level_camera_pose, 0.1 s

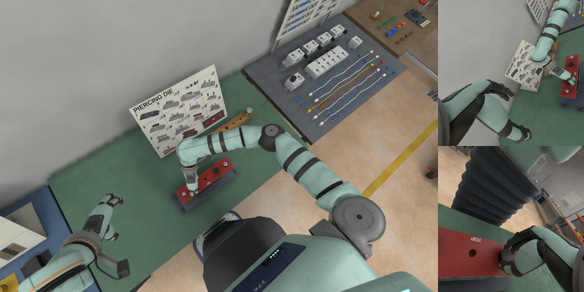R -35 855 147, 0 100 1, 7 1 -100, 21, tips 13 23 104, 21 56 105, 5 56 105. L -210 554 13, 0 100 0, 12 0 -99, 66, tips 12 0 104, 20 -79 105, 5 -79 105. Base. Camera 1844, 8 93 36, 100 -8 0
R491714287500600501507501400021t500500500i500500500m500500500 L448638253500600500512500401066t500500500i500500500m500500500 B500500500

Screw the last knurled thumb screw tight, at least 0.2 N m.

R491714287499600501465501406006t500505499i499496499m500497499 L447638253500600500512500401066m500499500
